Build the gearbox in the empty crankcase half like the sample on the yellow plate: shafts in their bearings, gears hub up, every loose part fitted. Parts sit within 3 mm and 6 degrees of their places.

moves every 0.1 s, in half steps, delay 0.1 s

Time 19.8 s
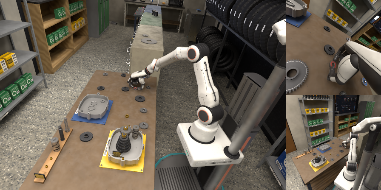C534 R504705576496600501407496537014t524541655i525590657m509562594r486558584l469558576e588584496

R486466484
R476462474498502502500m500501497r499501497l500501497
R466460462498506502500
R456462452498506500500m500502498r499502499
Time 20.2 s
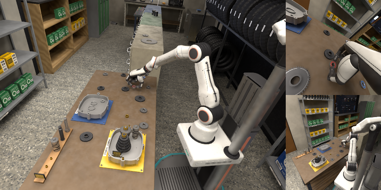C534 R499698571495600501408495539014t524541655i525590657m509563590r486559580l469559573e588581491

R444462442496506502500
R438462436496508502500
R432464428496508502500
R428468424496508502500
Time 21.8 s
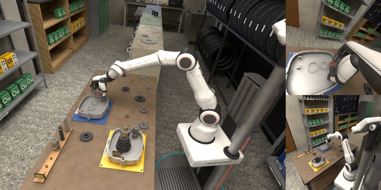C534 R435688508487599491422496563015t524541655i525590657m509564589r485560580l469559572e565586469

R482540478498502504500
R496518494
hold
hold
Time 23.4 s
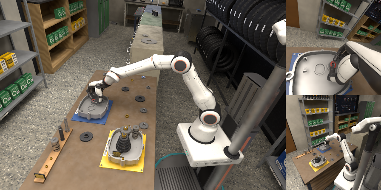C534 R432696505487598487423498563015t524541655i525590657m509564589r485560580l469559572e560590470

R504502500
R504500504
R504498504502500500500
R504500502504500496500
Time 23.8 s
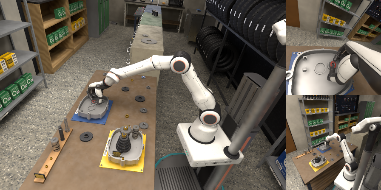C534 R432697506487598487423498563015t525541655i525589657m509564589r485560580l469559572e560590470

R502500500508500492500
R500502498514500490500
R500502496516500490500
R500502498514500490500
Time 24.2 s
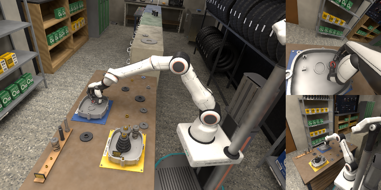C534 R432698506493600494423498563015t525541655i525589657m509564589r485560580l469559572e558592468

R500502498510500494500t499513495r500501499
hold
R500500500502500498500
hold
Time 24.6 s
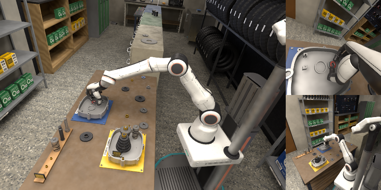C534 R432698506497600500423498563015t525540655i525589657m509564589r486561580l469559572e556593467

hold
hold
Rt500507498i501494498
R502498500t501500500i500499500
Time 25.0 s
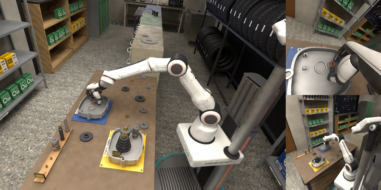C534 R432698506498600500423498563015t524540655i525589657m509564589r486561579l469559572e556593467

R502496500t500499500i500501500
R502492500t500498500i500502500
R502484500t499497500i499503500
R504476500t499494500i499508500m500498506r500498505l501498504
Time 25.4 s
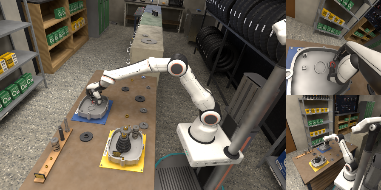C534 R432698506498600500423498563017t524539655i525591657m509564589r486561579l469559572e557593467

R510466510t499493500i499510500m500499508l500498504
R520458522m500500508r500496506l501497508
R532458538t500498499m500500509r500498507l500499505
R544466554m500499507r500499506l501500504
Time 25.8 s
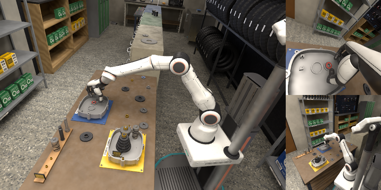C534 R435690509497600500422498563029t524532655i523601657m509563598r486557586l469556579e561589468

R552476568m500499506r500501505l501500502
R560482578r500500503l501500502
R566488584r500500503l500500502
R568494586l500500502
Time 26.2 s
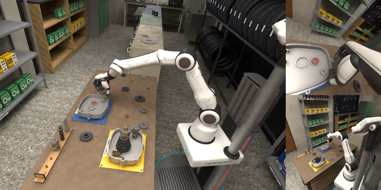C534 R447685525497600500422498563028t524532654i523601657m509562605r486557592l470556582e570584473

R566496584
R564498582l501499501
R566500584l501499501
R566502584502500500500
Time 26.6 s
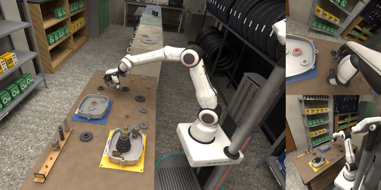C534 R461685544497600500422497563028t524532654i523601657m509562605r486557594l470556584e576582478

R566504584
R564502582
R566506584
R566506584
